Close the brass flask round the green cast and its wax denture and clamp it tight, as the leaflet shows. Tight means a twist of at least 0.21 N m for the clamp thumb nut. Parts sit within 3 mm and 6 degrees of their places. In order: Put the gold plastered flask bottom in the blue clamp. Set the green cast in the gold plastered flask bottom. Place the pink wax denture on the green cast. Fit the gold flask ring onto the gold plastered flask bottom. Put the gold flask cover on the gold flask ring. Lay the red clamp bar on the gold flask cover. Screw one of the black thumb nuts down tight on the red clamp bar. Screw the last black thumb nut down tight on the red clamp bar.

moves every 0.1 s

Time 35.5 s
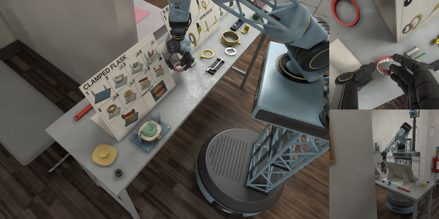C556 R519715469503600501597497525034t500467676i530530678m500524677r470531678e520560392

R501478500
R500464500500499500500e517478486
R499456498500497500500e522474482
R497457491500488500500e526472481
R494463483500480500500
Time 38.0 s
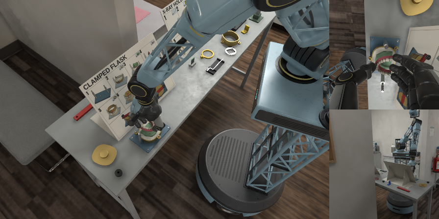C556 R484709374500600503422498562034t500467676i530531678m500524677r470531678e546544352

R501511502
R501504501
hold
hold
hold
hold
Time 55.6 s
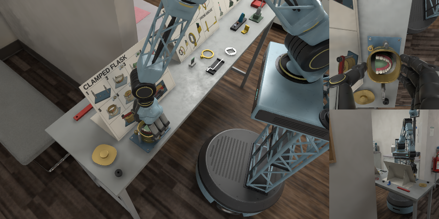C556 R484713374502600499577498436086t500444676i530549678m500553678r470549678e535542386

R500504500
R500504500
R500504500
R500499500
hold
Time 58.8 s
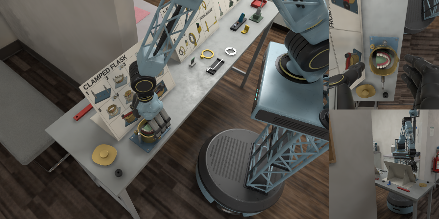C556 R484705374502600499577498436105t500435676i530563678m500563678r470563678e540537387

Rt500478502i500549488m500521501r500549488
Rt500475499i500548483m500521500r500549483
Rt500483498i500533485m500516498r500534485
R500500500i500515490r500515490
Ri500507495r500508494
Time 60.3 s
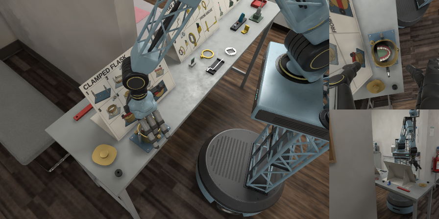C556 R478699371502600498558497419121t500425676i530619662m500569678r470625657e542536384

R480496489500518500500t500507499m500488500
R480498489500518500500t500508499m500488500
R479499490500518501500t500508499m500488500
R479499489500518501500t500508500m500488500
R478499488500519500500t500509500m500489495
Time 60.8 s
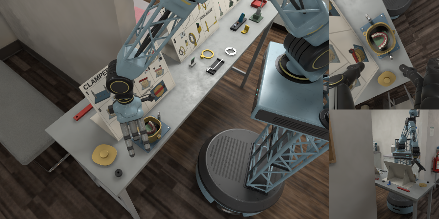C556 R467698365501600497527497404093t500435676i530619662m500551678r470625657e540540376

R479500488500519500500t500510500m500488489
R479501489500518500500t500510500m500489485
R479501489500518501500t500510500m500493489
R479501489500518501500t500509499m500496493e495513482
R479502489500518500500t500510493m500497496
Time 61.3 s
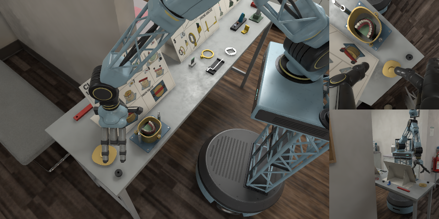C556 R455698359500600497491497400064t500448676i530619662m500535662r470625657e536547367

R479503489500518500500t500511489
R479504490500518501500t500512485m500499499
R481505491501517501500t500509491m500498499
R483507490500516501500t500506500i500503497m500493497r500497503
R484508491500515501500t500497501i500506495m500501500r500499500
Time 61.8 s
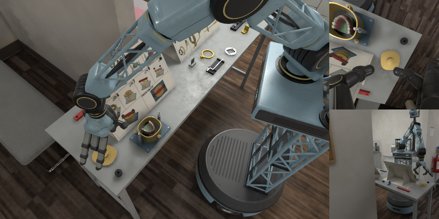C556 R444701353499600497459497409044t500464662i530619662m500531659r470625657e532556360

R486509493500514501500t500499496i500506495m500502501r500500499
R487510493500514501500t500501498i500505495m500500501r500501499
R488512494500514500500t500505499i500499501m500492497r500496504
R490514495500513500500t500501499i500501499m500501500r500501500
R492515496500513501500t500500498e495516489
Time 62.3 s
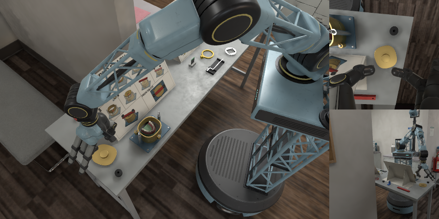C556 R437707350499600498436498423039t500466660i530623659m500528658r470622659e528565354

R495515497500513501500i500502498e496515489
R496515497500513501500e496513491
R497514499500512501500e496512493
R499512500500509500500i500503497e497510495
R501511500500506500500e498508496
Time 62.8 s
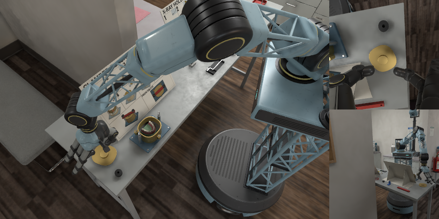C556 R435715349498600498421497439045t500464658i530622659m500533660r470624657e526572350

R500508500e498505498
R500504500499501501500e499502499
hold
R501500501500500500500
R500500500
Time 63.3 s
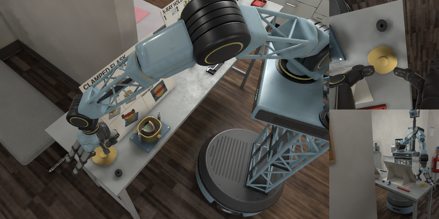C556 R435717349497600498419497442045t500464658i530622659m500533660r470624657e525573349

R500500500
hold
hold
hold
R500507500
R501515499
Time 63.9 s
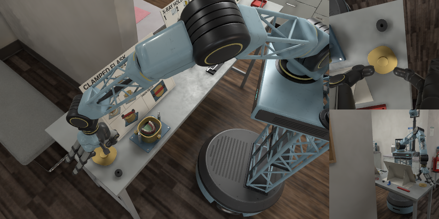C556 R435718349497600498419497442045t500464658i530622659m500533660r470624657e525574349

R501521500
R500522500
R500519500
R500515500
R500507500
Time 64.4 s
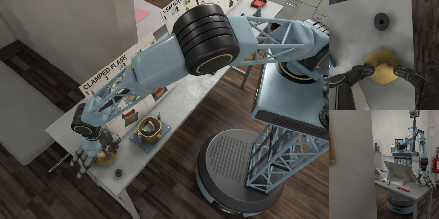C556 R435728348498600498419497442045t500465657i530622659m500533660r470624657e522581349

hold
Rt500505500i500502498m500497500
Rt500506501m500495501
hold
Rt500505501i500503497m500495500
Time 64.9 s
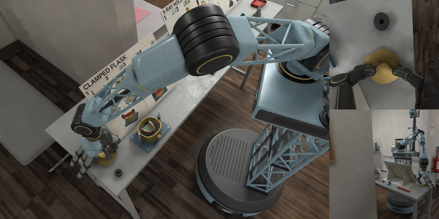C556 R435728348498600498419497442037t500469657i530621660m500529660r470624657e522581349

Rt500499501m500495500
R500503500m500495500
Rm500495500
Rm500495500
Rt500502500m500497499
Rt500508498i500501499m500489495r500497503
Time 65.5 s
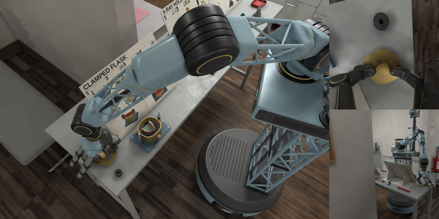C556 R435728348498600498419497442031t500469657i530621661m500523660r470624657e522581349

Rt500513495i500497503m500482490r500493506
Rt500514495i500493505m500479489r500492507
Rt500514495i500492506m500478489r500492506
Rt500514495i500492506r500492506
Ri500492505r500492506
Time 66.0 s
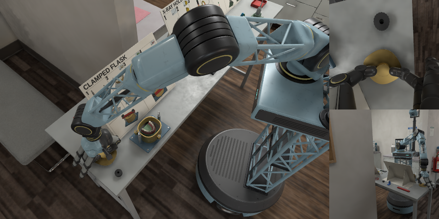C556 R435728348498600498419497441028t500471657i530612668m500522659r470613666e522581349

Ri500493504r500492505
hold
Ri500494503
Ri500493504r500494503
Ri500493504r500493504
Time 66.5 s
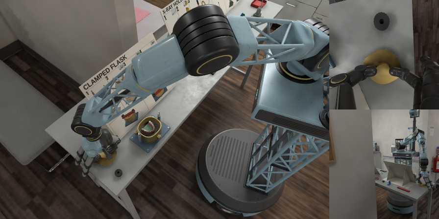C556 R435728348498600498419497441028t500471657i530601674m500522659r470604672e522581349

R500501501
R500500501i500497501r500494503
hold
R500499501
Rt500515494i500498501
R500498501
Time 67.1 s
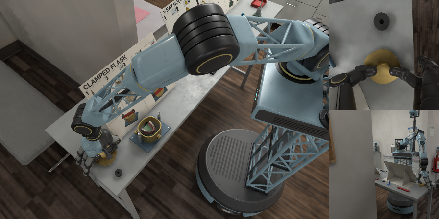C556 R435728348497600498419497441028t500471657i530596676m500522660r470600674e522580349

R500498501500501500500
R500498500
R501497500r500496502
hold
R500497501
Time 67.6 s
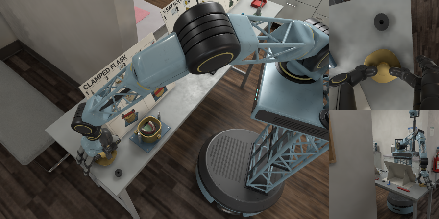C556 R435727348497600498419497442027t500472658i530595676m500522660r470598675e522580349

hold
R500497500
R500496500
R500495500
R500493500
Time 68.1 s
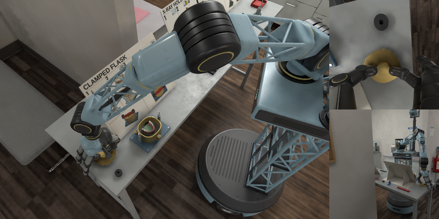C556 R435726348497600498419497442027t500472658i530595676m500522660r470596676e522579349

R501491500
R501486500
R500482501
R500481500
R501483500
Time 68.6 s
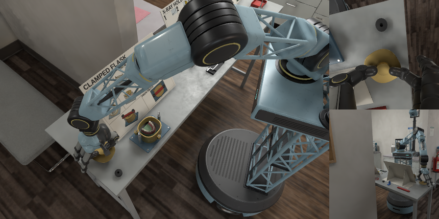C556 R435718348497600498419497442027t500472658i530595677m500522660r470596676e524574349

R501488500
hold
hold
hold
R501489500500495500500e504494499
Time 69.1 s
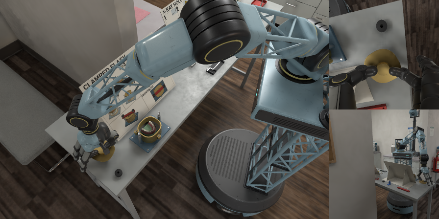C556 R435716348498600498419497441027t500472658i530595677m500522660r470596676e525573350

R502480501500491500500
R504473503500487500500
R508471505500485500500
R512472506500485500500
R516475509500485499500
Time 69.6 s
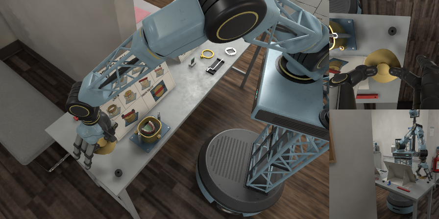C556 R439703350497600497437496423027t500472658i530595677m500522660r470596676e530562354

R520479511500485499500
R523482513500484499500
R528485515500483499500
R532488517500481499500e515475515
R535492519500480500500
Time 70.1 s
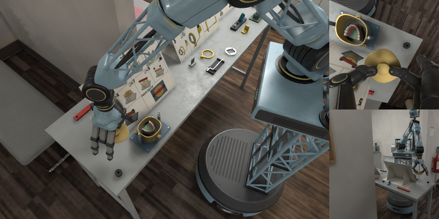C556 R454695358499600497466497406027t500472658i530595677m500522660r470596676e537548362

R539495520500478500500
R544497524500475499500
R547498525500473499500
R545500523500475499500
R539503520501478499500
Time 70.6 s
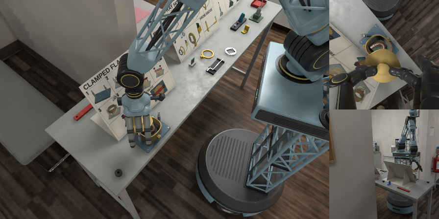C556 R477695370500600497512497401027t500472658i530595677m500522660r470596676e546534376

R528508515501482499500
R518513510500486499500e496501507
R510520505500492499500
R503524502
R500523500
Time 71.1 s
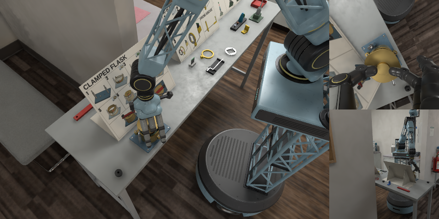C556 R484706374502600498529497404027t500472658i530595677m500522660r470596676e543536380

R500517500500500500500
R501508500
R501501501
hold
hold
hold
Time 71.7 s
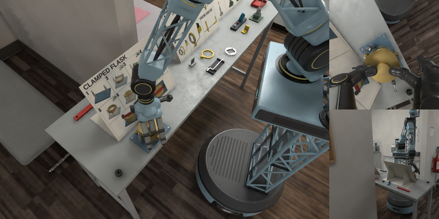C556 R484709374501600498529497404027t500472658i530595677m500522660r470596676e539539380

R500499500
Rt500514491m500479489r500498500
hold
hold
R500498500
hold
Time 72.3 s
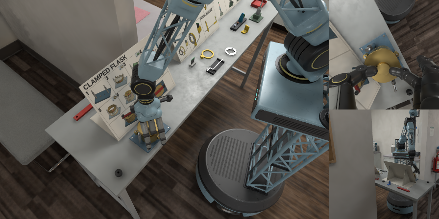C556 R484709374501600498529497404027t500472658i530595677m500522661r470594676e539539380

R500499500501499501500
R500500500502499501500
R500500499502500501500
R500500499
R500501500501500500500
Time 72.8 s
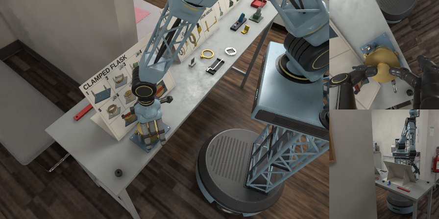C556 R484710374500600500530500405027t500472658i530595677m500522661r470594676e540539377

R500503501
R500504500
R500503500
R501503500
R501504500
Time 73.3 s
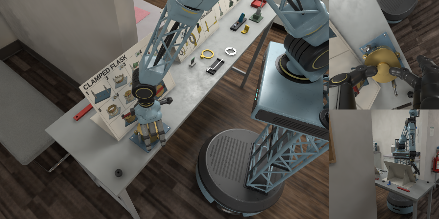C556 R484712374500600500530500405027t500472658i530595677m500522660r470594676e538541377

hold
R500499500
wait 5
R501500500t500508496m500489495
Rt500500499m500499500
Rt500499500m500501500
Rt500499500
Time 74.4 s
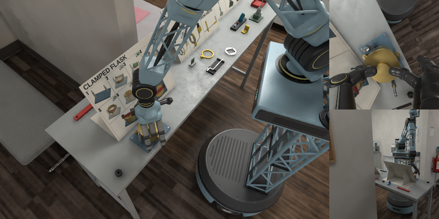C556 R484712374500600500530500405028t500471658i530595677m500522660r470594676e538541377

Rt500499500m500502500
Rt500498500i500502499m500502500r500502499
Rt500494500i500504498m500506500r500504498
Rt500492500i500516491m500509500r500517491
Rt500495500i500517490m500508500r500520489
Rt500498501i500516490r500517490
R500495501t500501501i500518487m500499500r500517488
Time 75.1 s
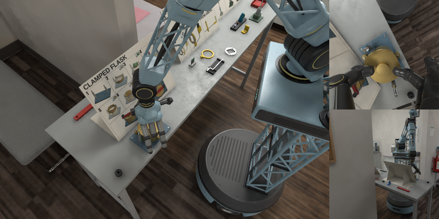C556 R484712374500600501530500405044t500464657i530611667m500532660r470613666e538541376

R500486501t500503501r500512491
R499475500t500503500
R497466498
R488466493t500502500
R476473486
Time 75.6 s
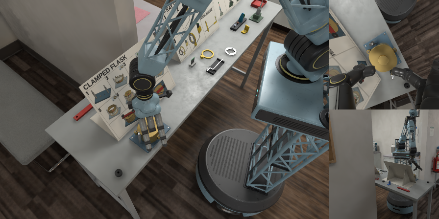C556 R482699373500600500530500405039t500467658i530624657m500530660r470624657e546533378

R463484478e496507486
R454493473e485518482
R450502469e478526482
R448507470e474532483
R448511471500499501500e473535484
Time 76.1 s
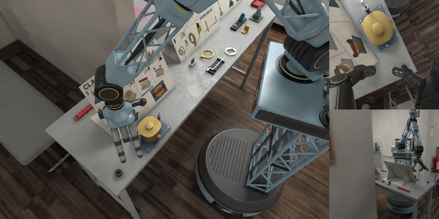C556 R458695358501600501530500405038t500468658i530625657m500529660r470625657e538544369

R448512472500498501500e472538487
R446514476499494501500e470541492
R444515481498489501500
R444515489498487501500
R445514498498487501500
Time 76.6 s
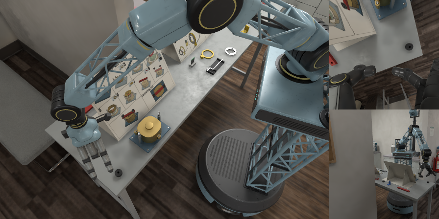C556 R429703347502600500543499410038t500468658i530625657m500529660r470625657e521568366

R446513508498487501500
R448513519498486500500
R452513529498486500500e474554524
R457512538498486501500e477551528
R464510544498486501500e481547531
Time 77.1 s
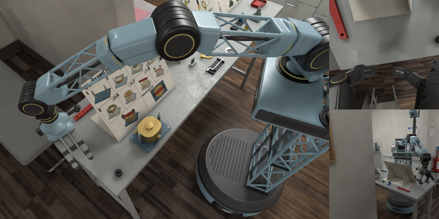C556 R402709358503600498565496424038t500468658i530625657m500529660r470625657e506597378

R473509552498487500500e487539532
R484508556498489500500
R498505557499492501500
R510501557500496501500
R520499556
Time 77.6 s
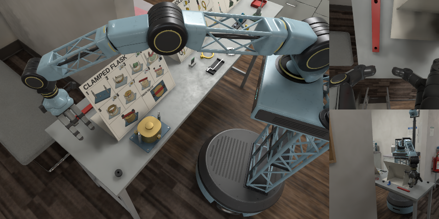C556 R397712387504600497577495437038t500468658i530625657m500529660r470625657e502603395

R524501553500500500500
R523506545
R517511533
R509516517
R503514506e498507499
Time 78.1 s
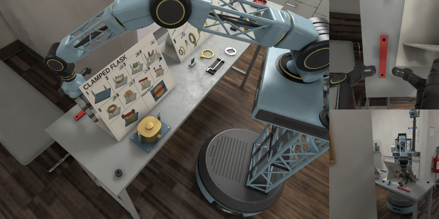C556 R406717407504600496577495437038t500468658i530625657m500529660r470625657e505592407

R501508500
hold
hold
R500500501
hold
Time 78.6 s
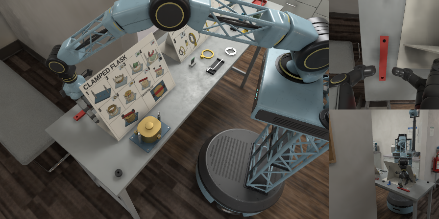C556 R407719408504600497577495437038t500468658i530625657m500529660r470625657e505593405

hold
hold
R500507499
R500515499
R500522499
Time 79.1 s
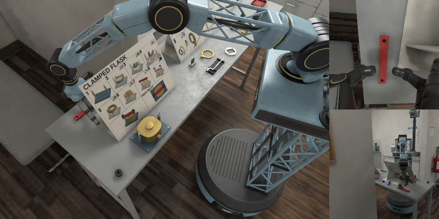C556 R407723407504600497577495437038t500468658i530625657m500529660r470625657e504596405

R500523500
R501521500
R500515501
R500507501
R501505500
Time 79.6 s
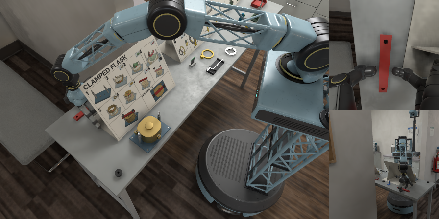C556 R406730407503600497577496436037t500469657i530625657m500529660r470625657e503601406

Rt500501501m500496500
Rt500503502m500495500
Rm500495500
Rt500503501m500495500
Rt500503501m500495500
